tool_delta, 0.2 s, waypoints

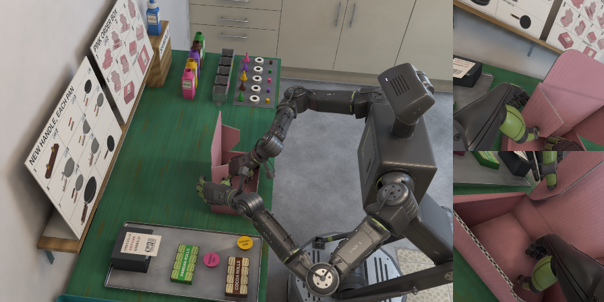R 68 1342 1137, -3 99 14, -99 -1 -12, 47, tips 15 16 124, 21 77 125, 4 79 125, -13 79 121, -28 81 109. L -21 1212 1035, -4 50 87, 100 0 5, 53, tips 13 -12 124, 21 -80 125, 4 -80 125, -13 -81 121, -28 -83 109. Base. Camera 2160, 1 72 69, 100 -2 0

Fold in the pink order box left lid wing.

R500499508502499500505t500499500i501508501m500500500r500500500l500499500 L510472520506500497502t503502501i500500500m500501501r500500500 B500500500
